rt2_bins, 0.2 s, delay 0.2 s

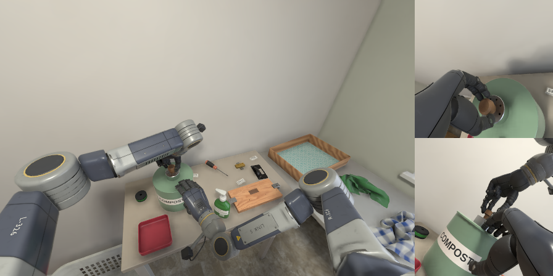R 511 31 116, 72 38 -58, 51 28 81, 62, tips 15 8 125, 21 85 125, 4 85 125, -12 86 122, -27 88 109. L 600 65 191, 1 0 -100, -66 -75 -1, 32, tips 15 -24 124, 24 -69 125, 6 -72 126, -10 -43 56, -22 -41 51. Base. Camera 119 -13 661, 81 -11 -58, -14 -99 0

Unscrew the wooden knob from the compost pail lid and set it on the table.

0 128 128 128 128 128 128 131 128 128 128 128 128 128 128 128 128 128 128 128 128 128 128 127 128 128 127 128 46 164 128 128 128 128 128 128 128 128 128 128 129 129 128 128 129 128 128 128
